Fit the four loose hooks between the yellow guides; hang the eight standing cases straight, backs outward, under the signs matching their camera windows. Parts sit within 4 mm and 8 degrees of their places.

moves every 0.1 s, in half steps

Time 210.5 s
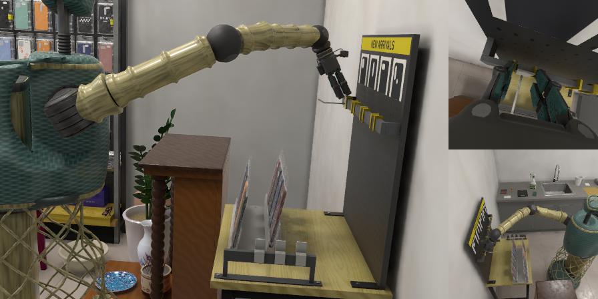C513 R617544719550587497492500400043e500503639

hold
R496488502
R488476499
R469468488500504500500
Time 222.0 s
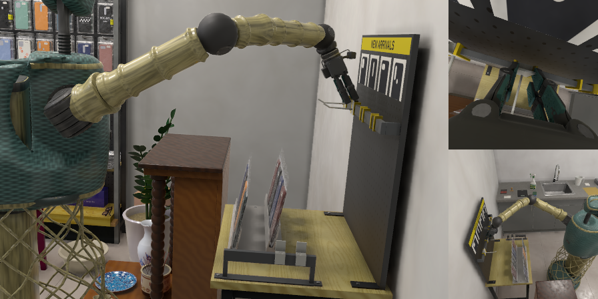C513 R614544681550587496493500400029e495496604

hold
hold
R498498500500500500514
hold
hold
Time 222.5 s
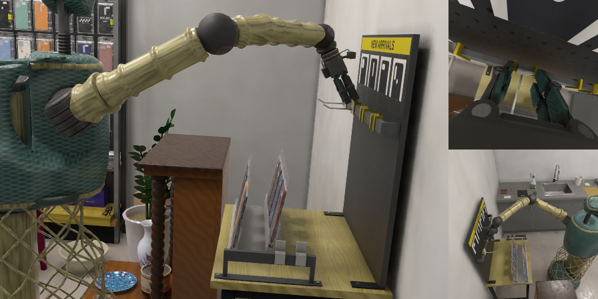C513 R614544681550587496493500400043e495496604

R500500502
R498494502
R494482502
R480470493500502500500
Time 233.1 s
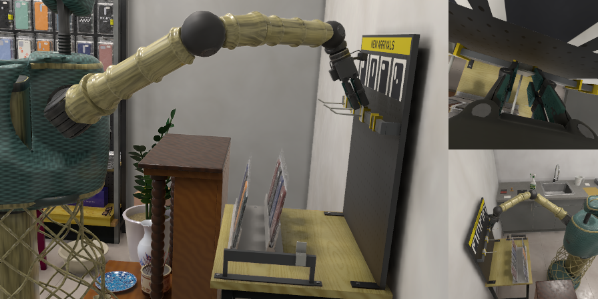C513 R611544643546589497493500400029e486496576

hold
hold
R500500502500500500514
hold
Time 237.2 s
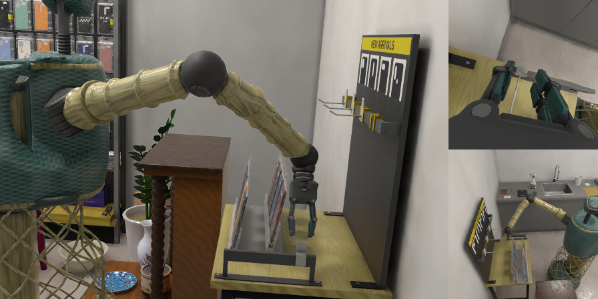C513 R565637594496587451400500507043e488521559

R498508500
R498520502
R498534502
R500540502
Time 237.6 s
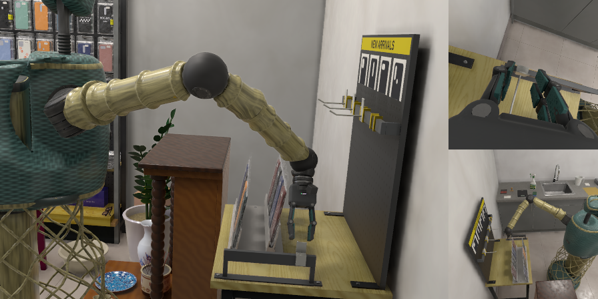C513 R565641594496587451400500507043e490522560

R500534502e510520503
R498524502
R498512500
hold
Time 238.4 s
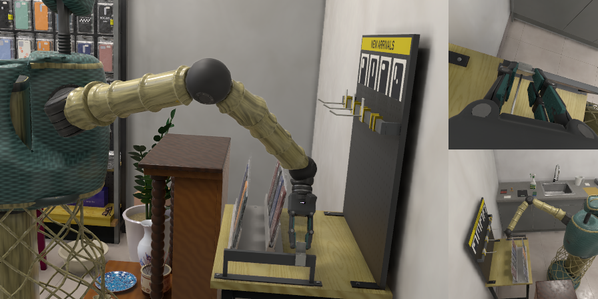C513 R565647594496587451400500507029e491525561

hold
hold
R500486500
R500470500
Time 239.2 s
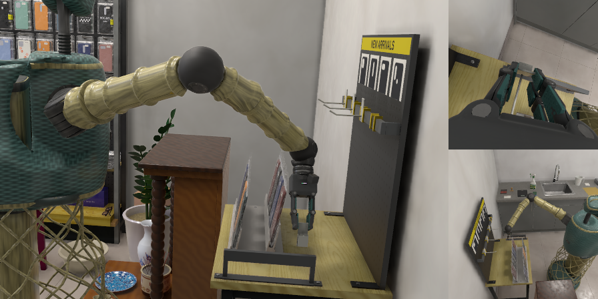C513 R566629594499588452400500502029e486518557

R511396511498476500500e469456484
R513394513498472500500e469456486
R513398511500468502500e467460484
R515400509500464502500e465464482
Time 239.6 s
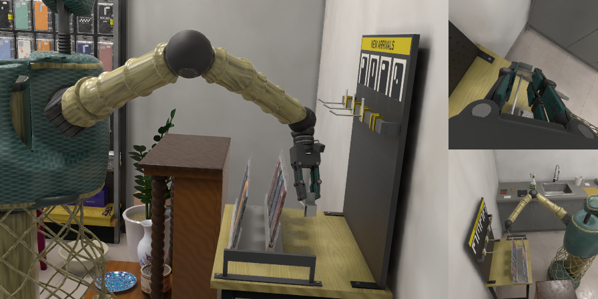C513 R569606597510588453402499479029e479509553

R517408509500464500500e467470482
R517414511500464500500e469476482
R515422511500464500500e471482480
R515426509500464500500e471484480
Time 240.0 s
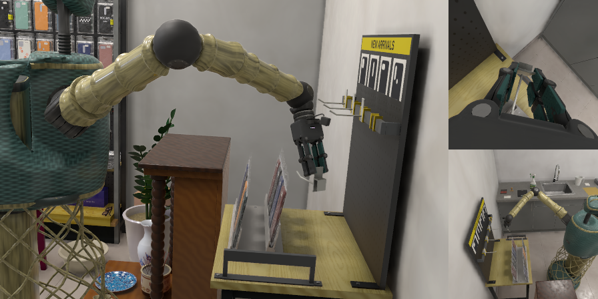C513 R572588599522588458412499452029e472503549

R516428507500462500500e473486479
R517430509500462500500e475490481
R517432509500464498500e477494481
R517434509500464498500e479494483
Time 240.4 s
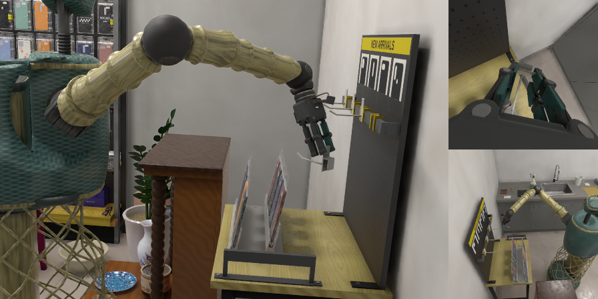C513 R576574600532588465427499432029e466501545

R521430509500464500500e481494485
R521428509500464500500e485496489
R525426511500464500500e485496491
R529424512500462500500
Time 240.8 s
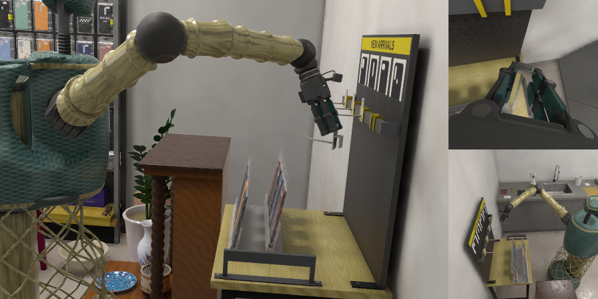C513 R582557602541588477452499412029e463500542

R533418512500464500500
R541410512500464498500
R549414513500466498500e515492519
R559420513500470500500
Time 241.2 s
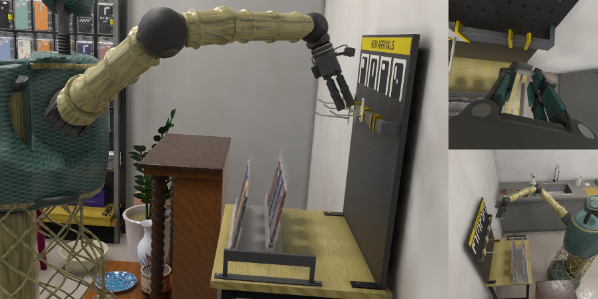C513 R592538605545588489477500403029e464497545

R571438508500474500500
R575458508500478498500
R558480505500486498500
R534494502500492498500
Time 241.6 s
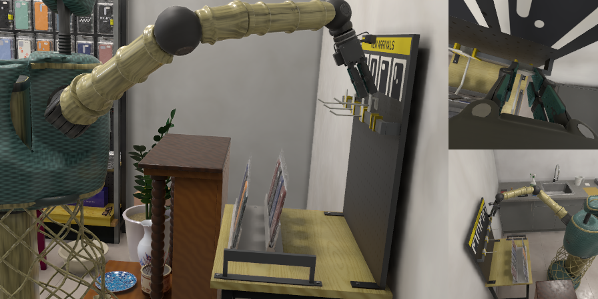C513 R605530606546589496490500400029e472495555

R514500499
hold
R498500504
hold
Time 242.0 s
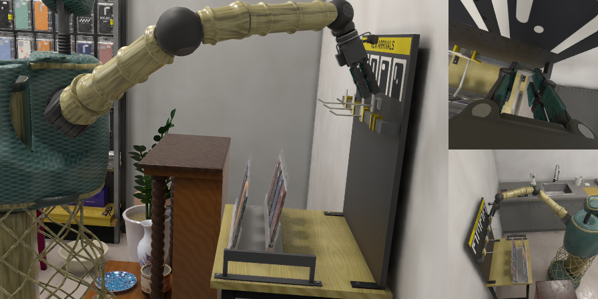C513 R607530606547588496492500400029e473496556

hold
R498498498
R498504498500500498500e500510492
R498516502
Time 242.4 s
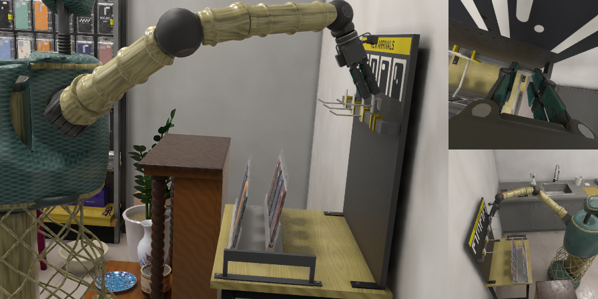C513 R607531606547588496492500400029e473496555

R500522504500500498500
R502518504
R504514502
R510508499
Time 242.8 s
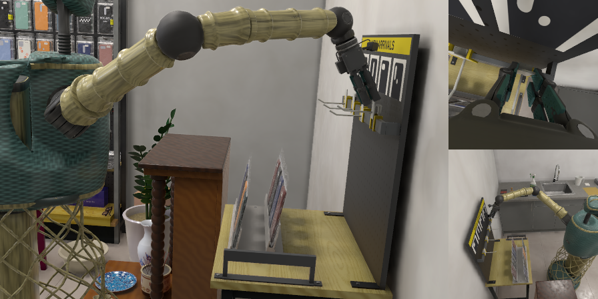C513 R608536606548588496492500400029e473498555

R510506501
R504510502
R500520502
R496530500
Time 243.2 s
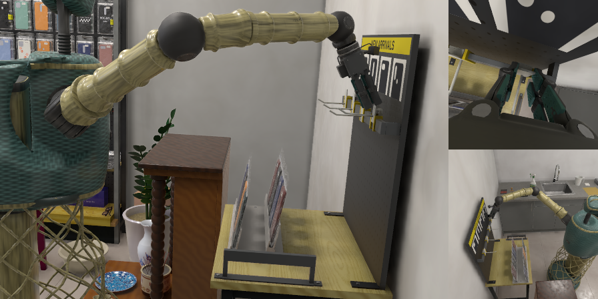C513 R609538606548588496492500400029e474499555

R496532500
R496526502
R496516502
R496506502
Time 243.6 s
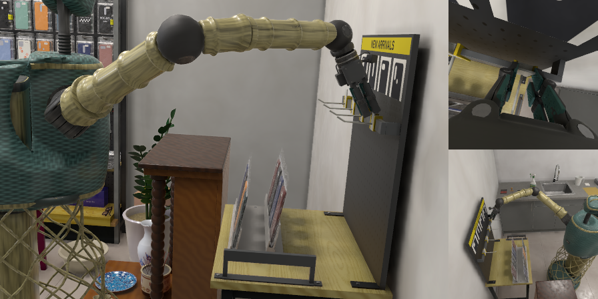C513 R608544606548587496492500400029e473500553

hold
hold
R500500502500500500500
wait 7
R500500502500500500514
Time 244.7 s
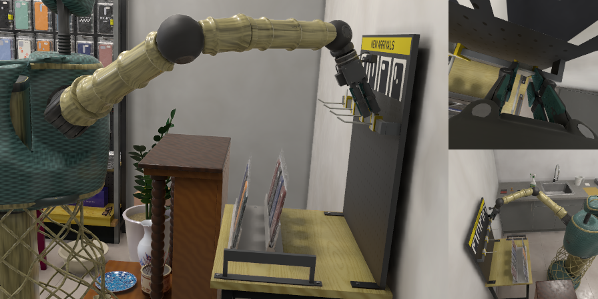C513 R608544606548587496492500400029e473500553

hold
hold
hold
R496494502
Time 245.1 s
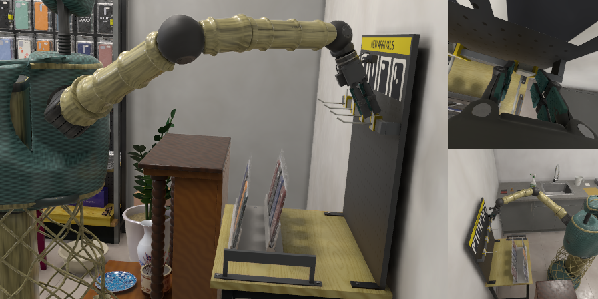C513 R609544606548587496492500400043e474500553

R492486502
R484474503502504502500
R466462506512516501500
R446460509526532499500
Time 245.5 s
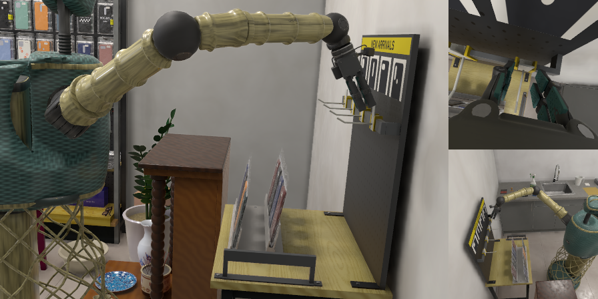C513 R605539606548588497487504401043e471498552

R428478508540550500500e453502448
R422498508550564501500e453514442
R430512510552570505500e457518446
R441518511555570509500e463520454
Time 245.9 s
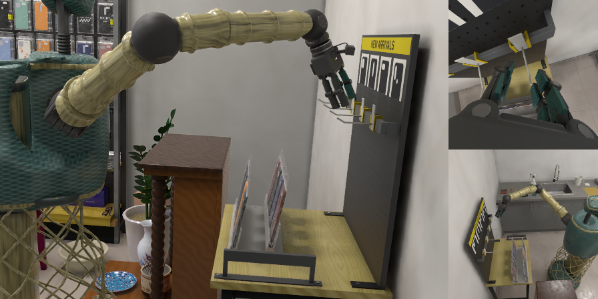C513 R589538608548587506446535423043e461500540

R449522513555570511500e470522460
R455522510553568513483e474522465
R458522508551568517500e478522469
R462526508551570521500
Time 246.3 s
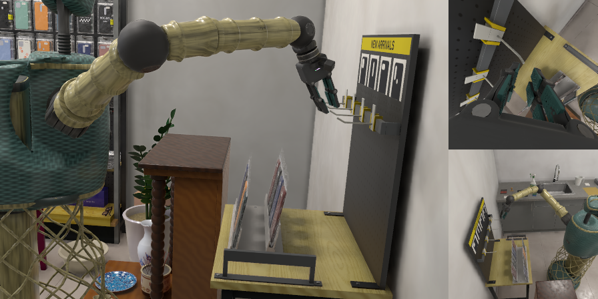C513 R578543610545588517413547488026e455505532

R466526508549570521500
R468526508549570523500
R470524508548568527500
R472528510548568529500e489522483
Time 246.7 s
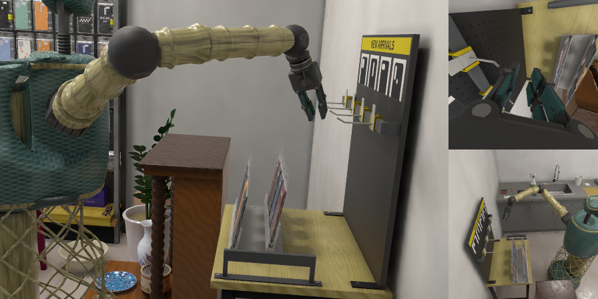C513 R571549612540587527417523550026e450508527

R474526509544570532500e491520484
R476528505542570536500
R476528507540568536500
R476528509538568538500
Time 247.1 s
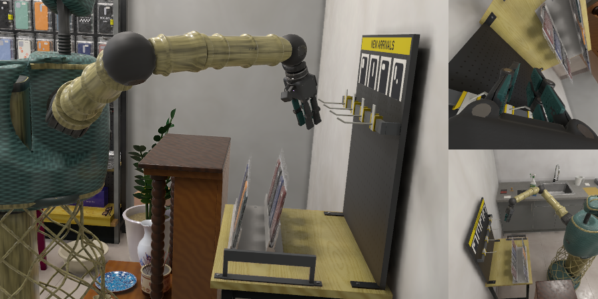C513 R566556613534587535454483587026e448512524

R478530509536568540500
R478532507534568542500e496510492
R478534507532570544500
R480536507531570546500
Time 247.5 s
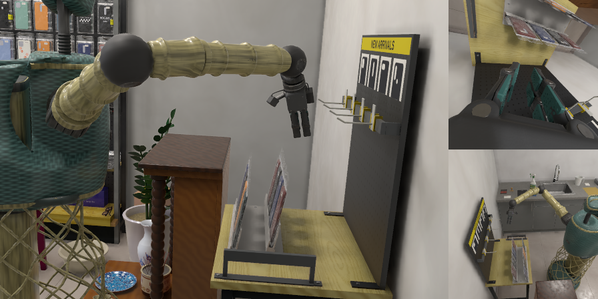C513 R562563614527587541506456590026e447513523

R480536509529568547500
R479540511525568549500e500498502
R479544511523570551500e504496504
R478548509521568551500e504488508
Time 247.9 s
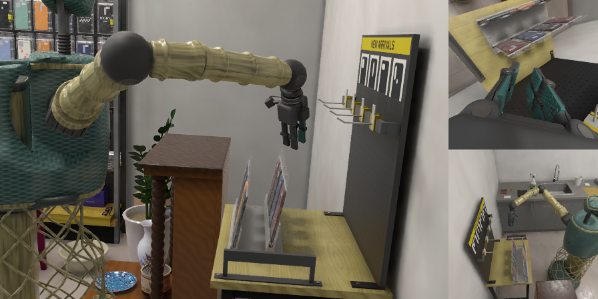C513 R557572616517587546566455560026e447511524

R477554511517568551500e507484512
R475560515513568553500e511484515
R473560517511562549500
R473558517508554544500
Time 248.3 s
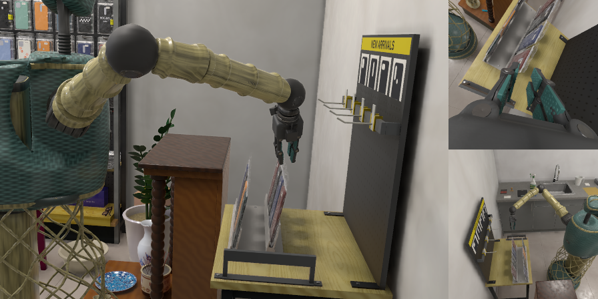C513 R551586619507587549599487509026e449508527

R479544515504540532500
R487526511501524520500
R492510506500510508500
hold
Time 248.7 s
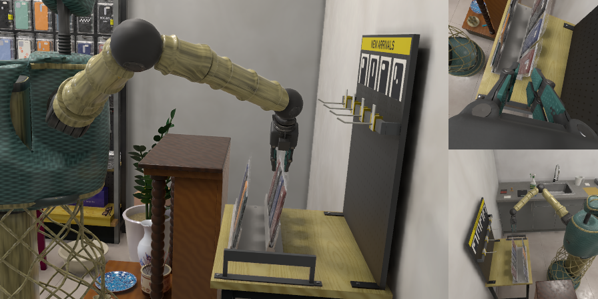C513 R549592621503587550600500492026e451504530

R498498500500500500500
hold
R502500502
R508508506500500504500
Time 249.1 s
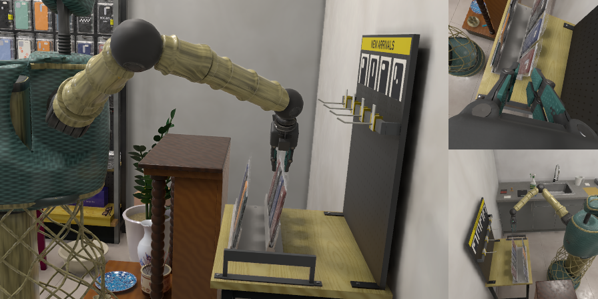C513 R549592621503587550600500492026e451504530

R519520511501500510500
R535540516501500520500e563494553
R545554522501500524500e582484580
R534554528501500518500e570486572
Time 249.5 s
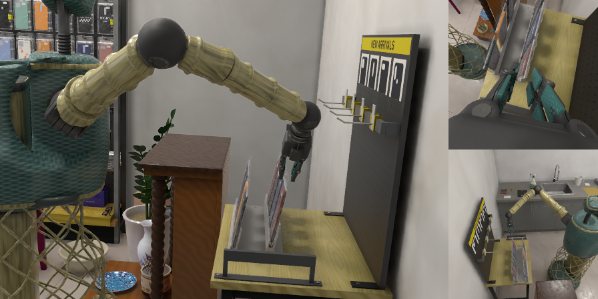C513 R556600624492586550599514493026e464503541

R516548529503500510500e547502546
R499536522e527510521
R495524514e512508507
R498512508e504502502
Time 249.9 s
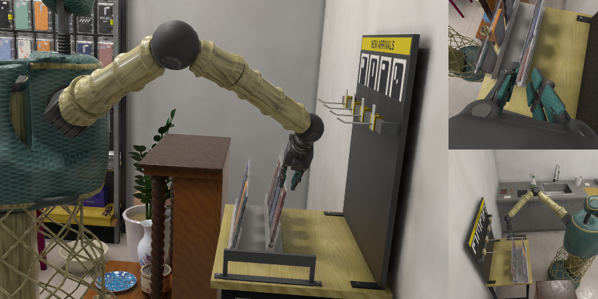C513 R558609629488585551598519493026e471504548

Re500502500
hold
R496498500498500500474
hold
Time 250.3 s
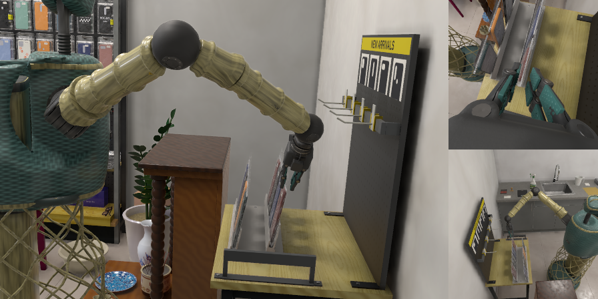C513 R558609629488585551598518493012e471504548

R500500502500500500500
hold
R500496500
R500486500
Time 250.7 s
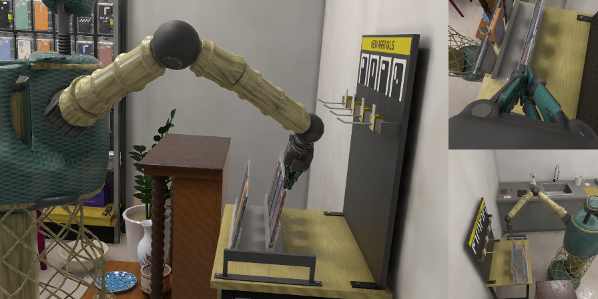C513 R558609629488585551598518493002e471504548

R504470502
R508444502e488482501
R510420501e484476501
R512406499e480468503
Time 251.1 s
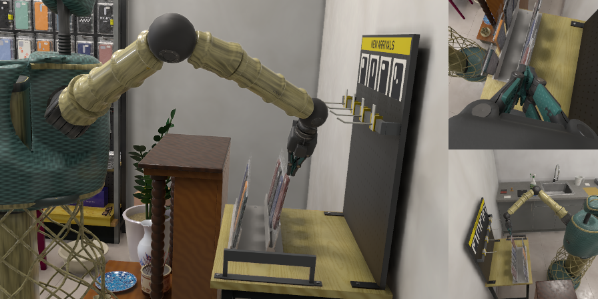C513 R560595629488585551598518493002e469500548

R514400499e480466507
R524396497500500498500e485468511
R532402498500500496500e491470517
R537406512500500494500e499470526
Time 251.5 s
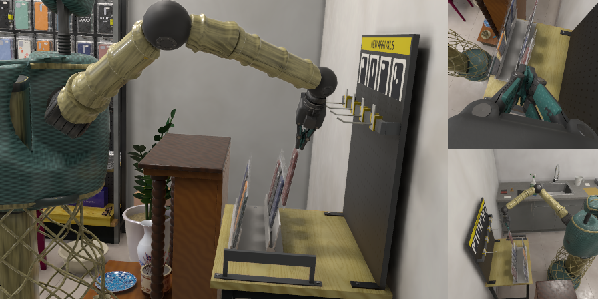C513 R566573628490585551598516492002e466493551

R540410530500500492500e508470538
R541422552499500490500e515470547
R540434570499500490500e521472555
R540446582499500490500e525476561
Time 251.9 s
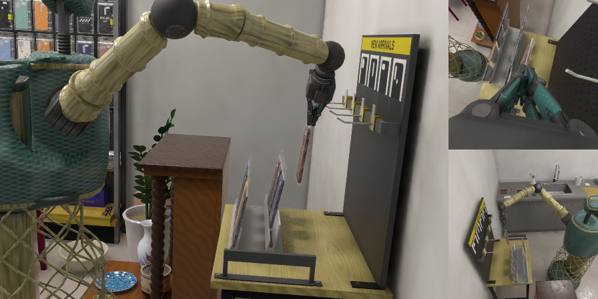C513 R575557640495586550599510493002e469486561

R539458588499502490500e526478565
R535468596499502490500e528482567
R533474596499500490500
R529482593500500492500
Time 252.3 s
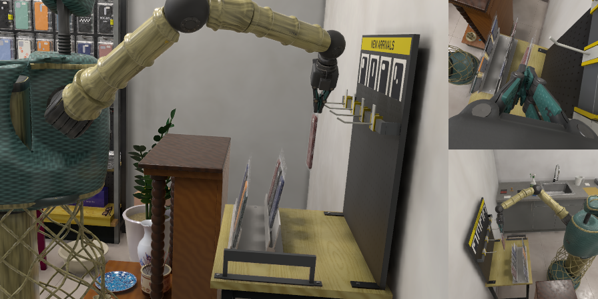C513 R583550661501587549600503493002e475482577

R526490581500500494500
R521496557
R516500531502502498500
R507500512
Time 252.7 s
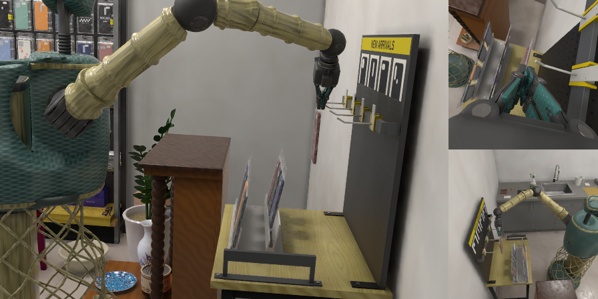C513 R587549671503587549600501492002e480481588

hold
hold
hold
hold
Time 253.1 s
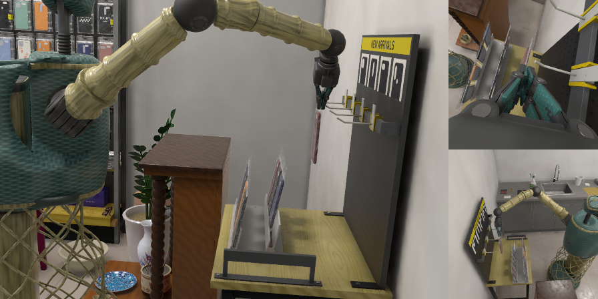C513 R587549672504587550600501492002e480481588

hold
R498500498
R498500498
hold
